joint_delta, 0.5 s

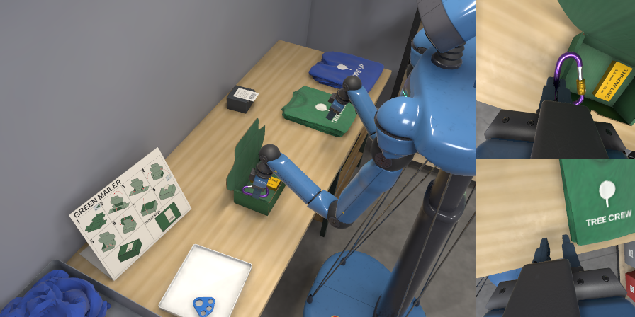R joints 29 -5 129 0 -102 -29, 403 -395 964, 32 -18 -93, -3 -98 18, 26. L joints -12 9 103 -5 -103 24, 511 139 906, 17 4 -98, 22 -97 0, 9. Torso joints 727. Base. Camera 36 1213 2230, 33 -64 -70, -88 -47 1

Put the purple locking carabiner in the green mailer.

R500499501500500500500 L443538445515526444491 B500500500
